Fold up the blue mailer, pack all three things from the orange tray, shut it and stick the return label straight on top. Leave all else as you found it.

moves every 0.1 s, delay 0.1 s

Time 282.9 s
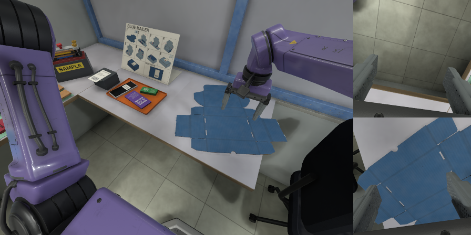C548 R550590337500600500412500547094e574525257 L363594351500600500412500547094e434519312

hold
Le496496494
Le489491485
Le481486476
Le477485471
L500499500500500500460e474486469
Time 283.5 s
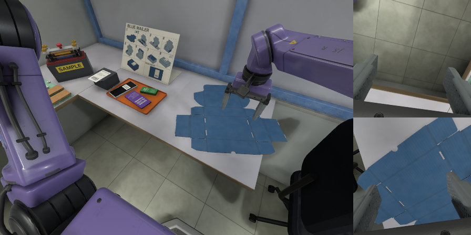C548 R550590337500600500412500547094e573525257 L363594351500600500412500547094e429515306

L514500500500499500460e489486473
L537501502501498500460
L558502503501497500460
L571503503501496500460
L575503502501495500500
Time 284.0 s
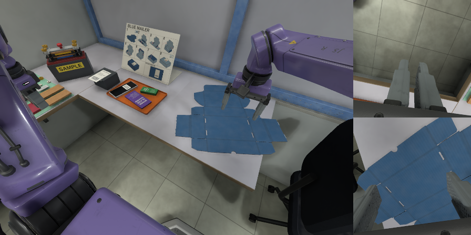C548 R550590337500600500412500547094e574525257 L376595351500600501411499545000e434509297

L575504502501495500500
L574504502501495499500
L575504503501496499500e549496484
L575504503501496499500e548499484
L576504503501496499500e547501483
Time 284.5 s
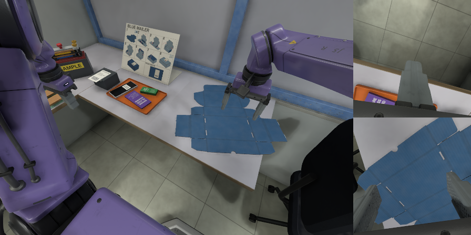C548 R550590337500600500412500547094e573525257 L408596352499600503408498539000e453506291

L576504503501495499500e544503481
L575504503501495499500e542505480
L575504503501495499500e540507480
L575504503501495498500e535507479
L576504503501495498500e523503478
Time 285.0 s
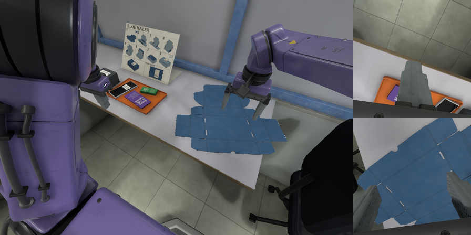C548 R550590337500600500412500547094e573525257 L435598353499600505406498533000e470508283

L576504503501495498500e509498479
L576504503501496499500e498495482
L575504503501496499500e492494487
L576503503501496499500e490495493
L576503504501496498500e490496500
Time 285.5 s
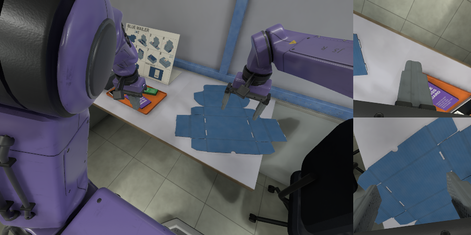C548 R550590337500600500412500547094e573525257 L464599354499600506404498527000e472507276

L563502503501496498500e492497503
L541501502e495498504
Le496499502
hold
hold
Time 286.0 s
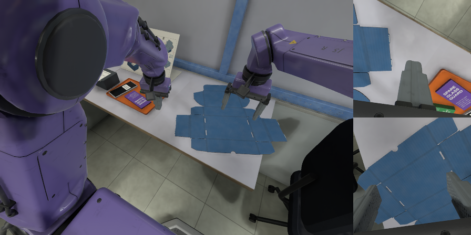C548 R550590337500600500412500547094e573525257 L480600355500600507403499524000e470507277

hold
B500500501
B500500505
B500500514
B500500525
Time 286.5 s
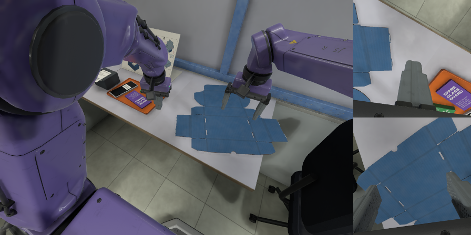C548 R550590337500600500412500547094e573525257 L480600355501600507403499524000e469507277

L498500500 B500500536
R498500500 B500500545
L498500500 B500500553
B500500561
R499500500 L499500500 B500500568
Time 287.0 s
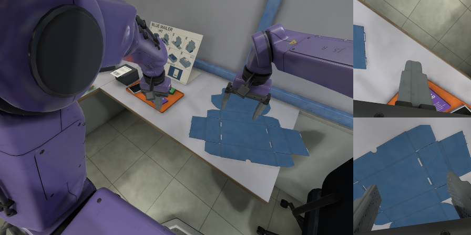C548 R550590337500600500412500547094e573525257 L479600355501600506403499524000e469507277

B500500575
B500500580
R499499501 L499500500 B500500584
R499499500 B500500586
L499500499 B500500588
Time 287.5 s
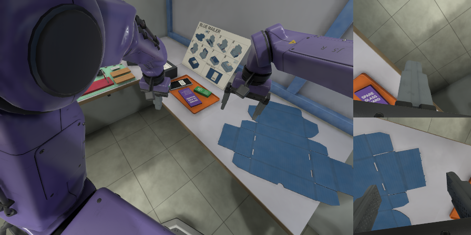C548 R550590337500600500412500547094e573525257 L479600355501600506403499524000e469506277

B500500589
B500500590
B500500588
B500500584
R500500500 B500500580
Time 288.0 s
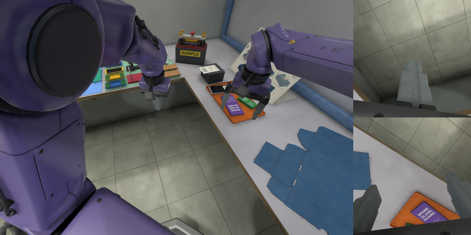C548 R550590337500600500412500547094e573525257 L479600355501600506403499524000e469506277

B500500575
B500500569
B500500561
R501500499 L501499500 B500500552
B500500544
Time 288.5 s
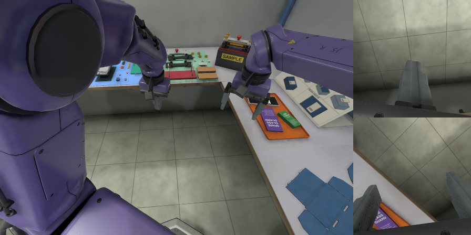C548 R550590337500600500412500547094e573526257 L479600355501600506403499524000e470506277

L502499500 B500500534
B500500525
B500500515
R502500499 L502500500 B502500506
B511500500
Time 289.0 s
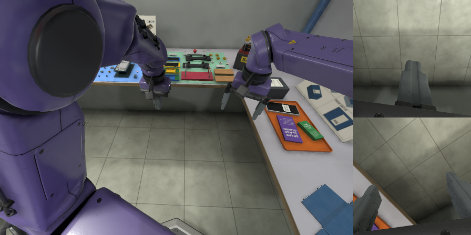C548 R550590337500600500412500547094e574525257 L480600355501600507403499524000e470507277

B526500499
B542500499
B554500500
B561500499
B564500500
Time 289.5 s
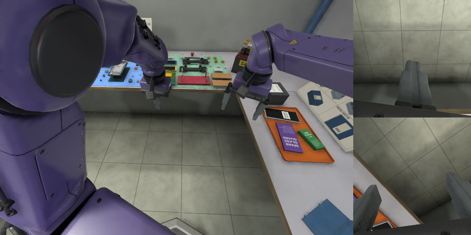C548 R550590337500600500412500547094e572525254 L480600355501600506403499524000e468507274

B562500500
B556500500
B545500500
B531500500
L498499497501500500500 B515500499
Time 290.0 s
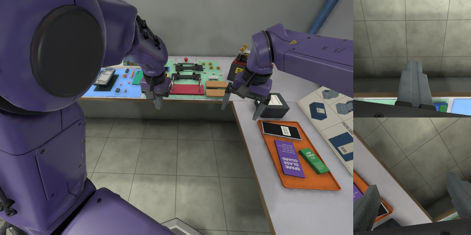C548 R550590337500600500412500547094e573525256 L480600354500600506403499524000e469506276

B503500496
B499500488
B499500478
L502500501 B500500468
R503502502 B500500459
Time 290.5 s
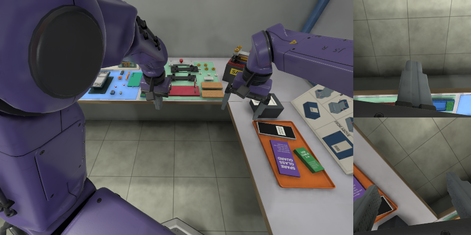C548 R550590337500600500412500547094e574525257 L480600355501600507403499524000e470507277

R502500500 L503500501 B500500451
B500500442
B500500435
R501500499 L501499499500501500500 B500500428
B500500423
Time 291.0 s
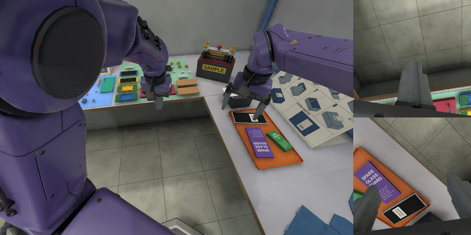C548 R550590337500600500412500547094e574525257 L480600355501600507403499524000e470507277

L501500500 B500500418
R501499499 B500500415
B500500412
B500500410
B500500409
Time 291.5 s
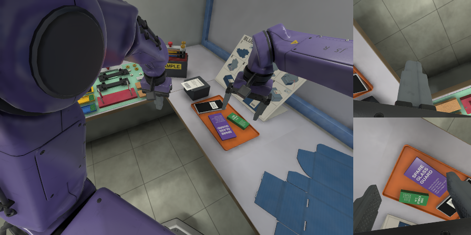C548 R551590337500600500412500547094e574525257 L480600355501600507403499524000e470507277

B500500410
B500500412
B500500415
B500500419
B500500424
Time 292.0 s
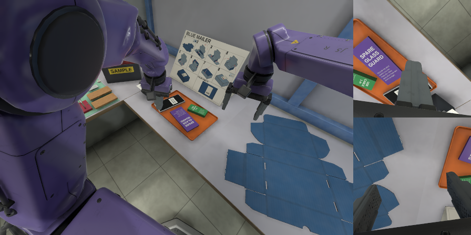C548 R551590337500600500412500547094e574525257 L480600355500600507403499524000e470507277

B500500430
B500500437
R499500500 B500500444
B500500452
L499500500 B500500461
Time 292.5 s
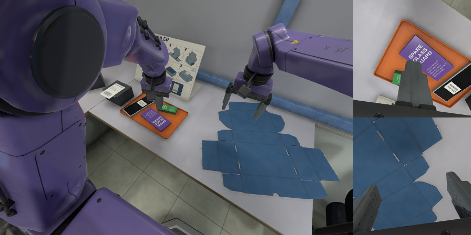C548 R551590337500600500412500547094e574525257 L480600355500600507403499524000e470507277

B500500471
R499500500 L498500500 B500500480
R498500500 B500500490
R498500501 L498500500500499500500
hold
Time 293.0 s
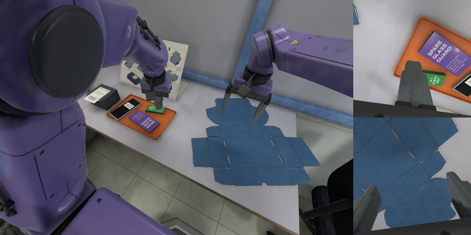C548 R550590337500600500412500547094e574525257 L480600355500600507403499524000e470507277

hold
hold
hold
hold
R503500502501501499500
R510501507504503497500
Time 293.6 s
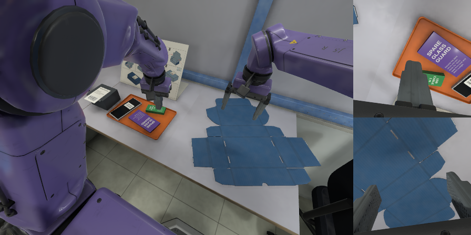C548 R550590337500600500412500548094e574525257 L480600355500600507403499524000e470507277

R520502515507506494500
R531502523512509490500
R542501531516511487500e506503500
R553498538522513484500e509503499
R562493545527515483500e512504498
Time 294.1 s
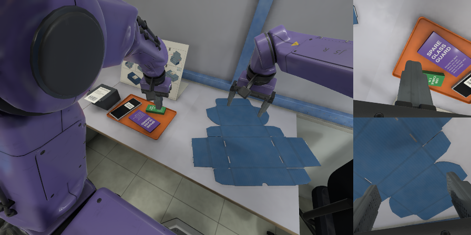C548 R560590345512599512417503556094e575526257 L480600355500600507403499524000e470507277

R569487550532516482500e512503498
R572479554536515482500e512504498
R571472556540512483500e513504497
R567466556542508484500e515505497
R559461554543502487500e516505496
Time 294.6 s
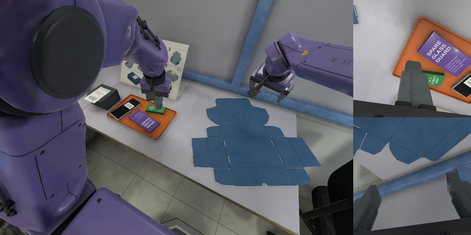C548 R587584364539579547430493571094e580528256 L480600355500600507403499524000e470507277

R549460550543496490500
R536462545540489493500
R522470538535483497500e517507495
R509482530527476500500e517507495
R499496520517470501500e516507494
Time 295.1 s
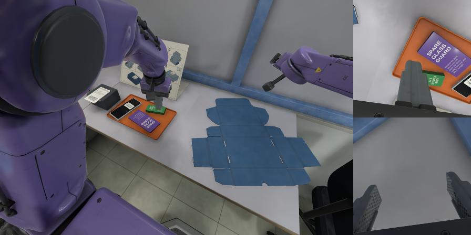C548 R604570384537536585421465550094e586531255 L480600355500600507403499524000e470507277

R492510509506466501500e516507494
R491524497495465498500e515507494
R494535486486467495500e515507494
R501546474479469492500e513506495
R510553464473473490500e512506495
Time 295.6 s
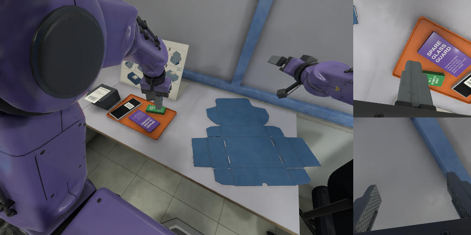C548 R602576384501537593407466514094e592533253 L480600355500600507403499524000e470507277

R519556455470478488500e510505495
R527555448467483488500e508504496
R534553444466487487500e507504496
R539547441466491488500e506503497
R542541442468495488500e506503498
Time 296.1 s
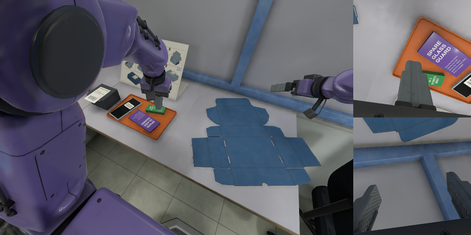C548 R612599364487575565401485498094e596535251 L480600355500600507403499524000e470507277

R541533445471497489500e504502498
R538526451475499489500e503502498
R533519458479500491500e502502499
R526513467484501493500e502502499
R518507477489501495500e501501500
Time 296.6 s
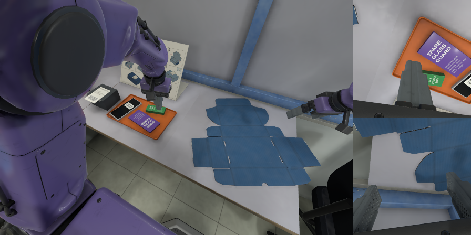C548 R625609346496592538400496499094e597536250 L480600355500600507403499524000e470507277

R510504487e500500500
R504501494497500498500
hold
hold
hold
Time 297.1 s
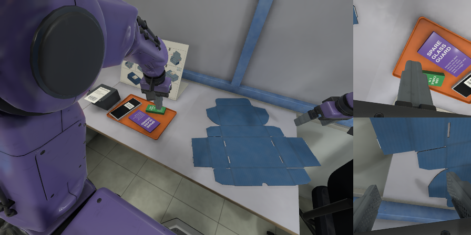C548 R628610342500595531400500500094e597536250 L480600355500600507403499524000e470507277

R500505501500500500460 L519510496501497500500e500501503
R500511502500500500460 L539519492502495500500e501502507
R500516503500500500460 L556528488502493499500e503504511
R500518504500500500460 L563530487502492499500e506506515
R500517504500500500460 L565531486502491499500e509508518
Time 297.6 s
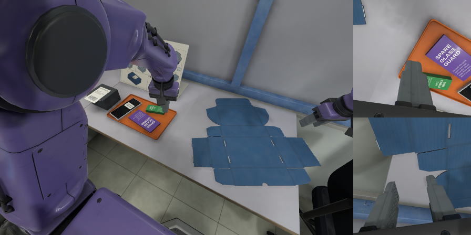C548 R628614342500595531400500500027e597538251 L491606353500600509402498519000e471508280

R499517504 L565531486503491499500e513511520
R499517503 L564531486503491498500e517514521
R500517503 L564531486503491498500e520517521
R500518503 L564531486503491498500e523521521
R500517503 L562530487503492499500e524523520
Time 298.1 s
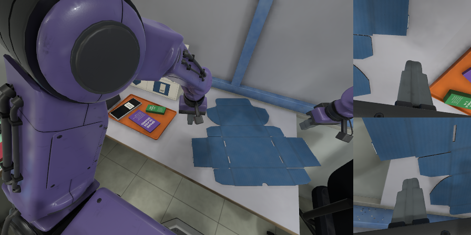C548 R628621344500595531400500500000e598541253 L518619346500599512400499505000e478513287

R500512503 L545522490502494499500e519518515
L526513494
hold
hold
hold
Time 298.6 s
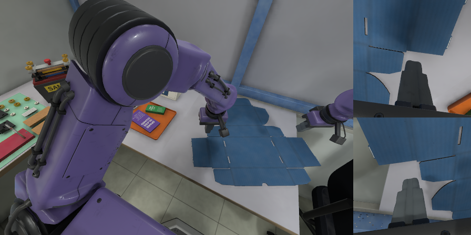C548 R628624344500595531400500500000e598543255 L530625344500599514400500499000e483518291

hold
R500515507 L499514509e500508515
R499529515500501500500 L499528517e500517530
R499543521 L498542525e501526540
R499546524 L499546527e505530538
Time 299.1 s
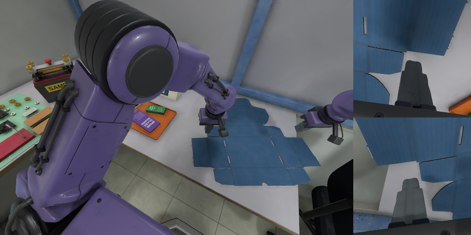C548 R628629347500595531400500500000e597549259 L530629347500599514400500500000e483522299

R499540519 L499540521500501500500
R500529510500500500500 L499529511
R500516503 L500516503
hold
hold
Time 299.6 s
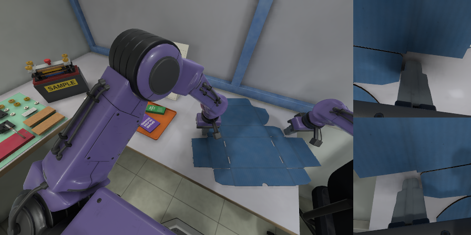C548 R628642352500595531400500500000e596560264 L530642353500599514400500500000e485529305

hold
R499502493 L500502493
R497502485 L498501487
R486502476497503500500 L488501487501503500500
R474502468495507501500 L476500489501507500500
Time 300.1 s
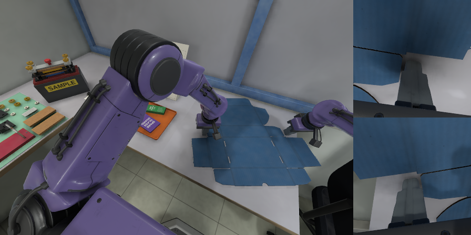C548 R628641350501595531400500500000e597556261 L530642351500599515400500500000e485528303

R463502462493510501500 L465500494501510500500
R456502459491512501500 L459501499500512500500
R455502458491512501500 L459501503500512500500
R456502457491513502500 L463501503500513500500
R459502454492513502500 L466501501500513501500
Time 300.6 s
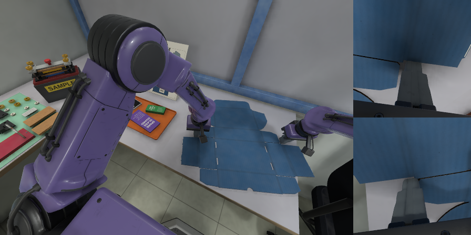C548 R614642337504597523401501514000e589539259 L517642351503599516401501514000e477522305

R460502451492514502500 L468501499500514501500
R461502449494514502500 L472501498500514501500
R462502448496514501500 L475501497500515501500
R465502447498514501500 L479501495500515501500
R468501447499514501500 L483501493500514500500
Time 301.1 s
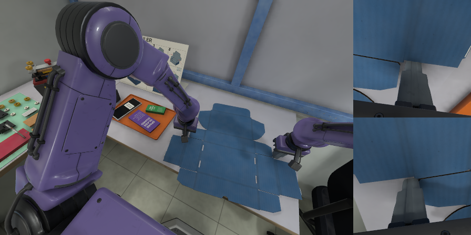C548 R598642317506599515406500534000e578525255 L505642350506599515406500534000e467520308

R471501448499513501500 L487501491500513501500
R475501452499512501500 L490501489500511501500
R479501460 L490501485500508501500
R483501470 L489501482
R489501481 L491501485
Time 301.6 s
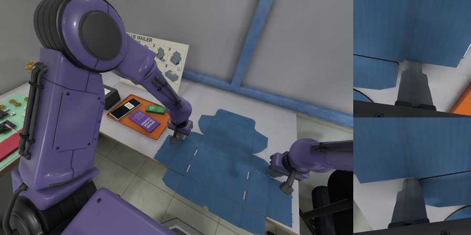C548 R588642300507599514412500547000e569517249 L501642346508599515412500547000e463517307

R493499488499500500510 L494499489
R493488491499496499506 L498493493
R490476490499492498509 L502486494499500501510
R486474490500486497500 L508482495
R484481490500481496506 L513483494498500501519
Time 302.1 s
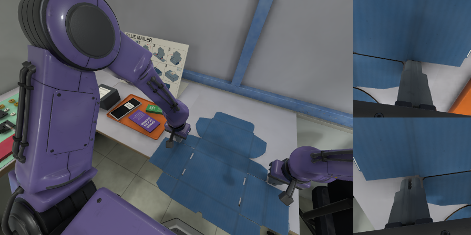C548 R585638295508599514410501543008e565512243 L500640343507599514412500547000e462515304

R483490492500478495500 L520488496497500501500
R483495495499476495505 L524494498497500501527
R483496496499476494500 L526499499497500502500
R482497495499475494506 L526500499497500502531e511509507
R482496494500475494500 L526500498497500501500
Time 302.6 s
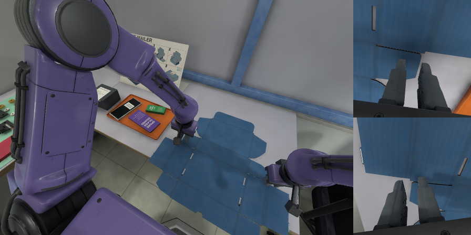C548 R578634292510598516401508515026e561509239 L508636342505599511412500547036e464516304

R482496493500475495506 L527500498497500501509
R482496494500476495500 L526500499497500501500
R483496494500476495505 L527501499497500501509
R483497494500476494500 L526500499497500501500
R482496494500476494506 L526501498497500501509
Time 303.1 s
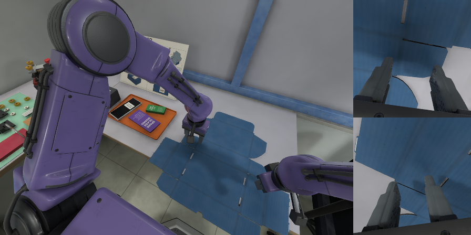C548 R571632290512597520404516478036e557507236 L519636341503600506412500547054e469520307

R480497495499476494500 L526500499497500501500
R478498497499476494504 L526501499497500501508
R476500498499475494500 L527500499498500501500
R474501500499476494505 L526501499498500502509
R472502501498476494500 L526500498497500501500
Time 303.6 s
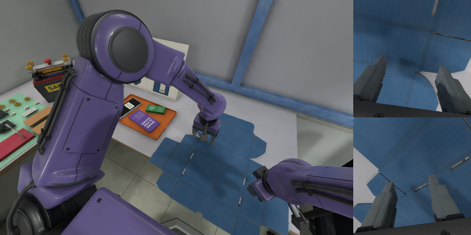C548 R563632289513596523416523451052e551506234 L529636341502600503412500547080e475524308

R471503502498476494504 L525500499497500501500
R471503502498476493500 L518500499
R470502503498476494505e487502503 L511500500
R470502502498476493500e491502503
R471502502498477494500
